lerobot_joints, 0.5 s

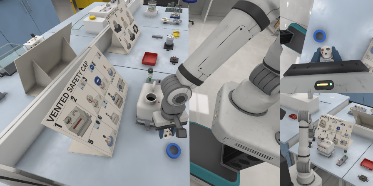R joints -45 23 121 14 35 85, 348 336 95, -9 11 -99, 78 63 0, 36. Torso joints 455. Base. Camera 344 571 582, 30 -58 -76, -89 -46 0
{"j1.pos": -45.4, "j2.pos": 23.5, "j3.pos": 121.4, "j4.pos": 13.8, "j5.pos": 35.0, "j6.pos": 85.1, "grip.pos": 33, "t1.pos": 455.3, "forward.pos": 0.0, "left.pos": 0.0, "turn_left.pos": 0.0}

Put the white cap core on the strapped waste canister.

{"j1.pos": -32.3, "j2.pos": 14.3, "j3.pos": 121.8, "j4.pos": 44.6, "j5.pos": 43.1, "j6.pos": 75.4, "grip.pos": 0, "t1.pos": 455.2, "forward.pos": 0.2, "left.pos": 0.0, "turn_left.pos": 0.0}
